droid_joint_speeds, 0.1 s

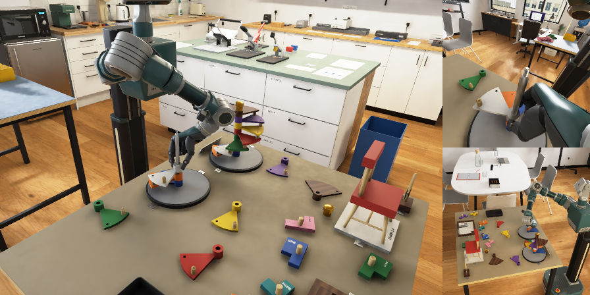R joints 113 28 -135 103 -61 97 55, 414 -212 92, 10 -44 -89, -98 -21 0, 10, tips 16 29 124, 15 63 125, 7 45 62, -10 43 56, -22 42 51. Torso joints 683. Base. Camera 1015 -834 623, -50 72 -48, 81 59 4

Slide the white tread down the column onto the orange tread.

[-0.07, -0.01, -0.02, -0.02, -0.04, -0.05, 0.01, 1.00, 0.000, 0.000, 0.000, 0.000, 0.000, 0.000, 0.000, 0.000, 0.000, 0.000, 0.000, 0.000, 0.000, 0.000, 0.000, 0.000, 0.000, 0.000, 0.00]
